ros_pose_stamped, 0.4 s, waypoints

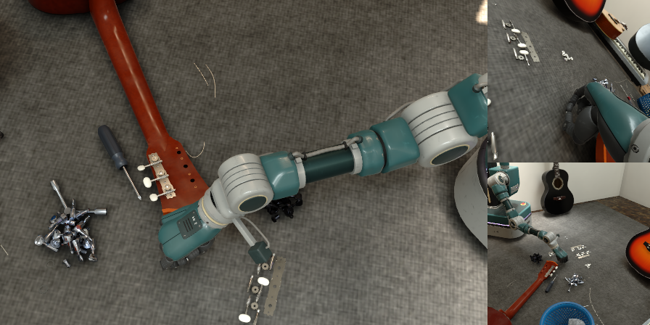R 644 -360 12, 0 0 -100, 97 -22 0, 0, tips 17 38 106, 20 53 110, 7 45 63, -10 43 56, -21 42 51. Camera 823 -87 1004, -34 -33 -88, -80 60 8
pose: {position: {x: 0.6441, y: -0.3598, z: 0.0124}, orientation: {x: -0.782, y: -0.623, z: 0.002, w: 0.000}}
gripper: {position: 0.0000}
thumb: {thumb_x: 0.0167, thumb_y: 0.0385, thumb_z: 0.1061}
index: {index_x: 0.0198, index_y: 0.0534, index_z: 0.1097}
middle: {middle_x: 0.0069, middle_y: 0.0451, middle_z: 0.0626}
ring: {ring_x: -0.0097, ring_y: 0.0427, ring_z: 0.0564}
little: {little_x: -0.0213, little_y: 0.0415, little_z: 0.0511}

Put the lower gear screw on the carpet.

pose: {position: {x: 0.6442, y: -0.3601, z: 0.0095}, orientation: {x: -0.782, y: -0.623, z: 0.002, w: 0.000}}
thumb: {thumb_x: 0.0182, thumb_y: 0.0428, thumb_z: 0.1029}
index: {index_x: 0.0198, index_y: 0.0484, index_z: 0.1062}
middle: {middle_x: 0.0069, middle_y: 0.0441, middle_z: 0.0651}
ring: {ring_x: -0.0097, ring_y: 0.0422, ring_z: 0.0579}
little: {little_x: -0.0213, little_y: 0.0410, little_z: 0.0526}
